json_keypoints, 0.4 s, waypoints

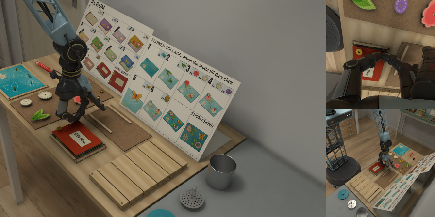R 755 40 874, 1 1 -100, 100 0 1, 0, tips 0 -11 172, 30 114 165, 0 9 175, -30 110 169. Base. Camera 110 -757 1666, 67 45 -59, 61 -79 10
{"arm": {"points": [754.0, 39.1, 993.5, 745.3, 40.0, 873.4, 765.3, 40.0, 873.6], "thumb": [0.0, -10.7, 171.8], "index": [30.3, 113.9, 165.3], "middle": [0.0, 8.9, 174.6], "ring": [-30.3, 110.0, 169.0]}, "base": [0.0, 0.0, 0.000]}

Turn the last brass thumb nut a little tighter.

{"arm": {"points": [752.3, 38.6, 987.5, 743.5, 43.1, 867.5, 761.2, 33.7, 867.5], "thumb": [0.0, 6.7, 163.1], "index": [30.3, 100.7, 173.5], "middle": [0.0, -23.2, 155.8], "ring": [-30.3, 107.9, 170.0]}}
